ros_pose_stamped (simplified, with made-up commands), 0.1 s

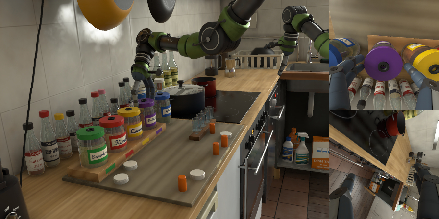R 352 -424 229, 61 -44 -65, 53 -38 76, 126, tips 0 -75 146, 12 74 147, -12 74 147. L 668 173 145, 0 0 -100, -16 99 0, 88, tips 0 53 146, 12 -52 146, -12 -52 147. Base. Camera -113 1100 460, 57 -77 -28, -81 -58 -6
right_pose: {position: {x: 0.3515, y: -0.4236, z: 0.2294}, orientation: {x: 0.809, y: 0.414, z: 0.190, w: 0.372}}
right_gripper: {position: 0.1261}
right_thumb: {thumb_x: 0.0000, thumb_y: -0.0749, thumb_z: 0.1456}
right_index: {index_x: 0.0115, index_y: 0.0737, index_z: 0.1467}
right_middle: {middle_x: -0.0115, middle_y: 0.0737, middle_z: 0.1467}
left_pose: {position: {x: 0.6676, y: 0.1726, z: 0.1452}, orientation: {x: -0.079, y: 0.997, z: 0.002, w: 0.001}}
left_gripper: {position: 0.0881}
left_thumb: {thumb_x: 0.0000, thumb_y: 0.0533, thumb_z: 0.1457}
left_index: {index_x: 0.0115, index_y: -0.0519, index_z: 0.1464}
left_middle: {middle_x: -0.0115, middle_y: -0.0519, middle_z: 0.1465}
base: {forward: 0.0000, left: 0.0000, turn_left: 0.000}

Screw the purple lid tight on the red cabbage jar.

right_pose: {position: {x: 0.3517, y: -0.4236, z: 0.2292}, orientation: {x: 0.809, y: 0.414, z: 0.189, w: 0.372}}
right_index: {index_x: 0.0115, index_y: 0.0736, index_z: 0.1467}
right_middle: {middle_x: -0.0115, middle_y: 0.0736, middle_z: 0.1468}
left_pose: {position: {x: 0.6680, y: 0.1725, z: 0.1450}, orientation: {x: -0.078, y: 0.997, z: 0.002, w: 0.000}}
left_gripper: {position: 0.0827}
left_thumb: {thumb_x: 0.0000, thumb_y: 0.0501, thumb_z: 0.1457}
left_index: {index_x: 0.0115, index_y: -0.0469, index_z: 0.1464}
left_middle: {middle_x: -0.0115, middle_y: -0.0479, middle_z: 0.1465}
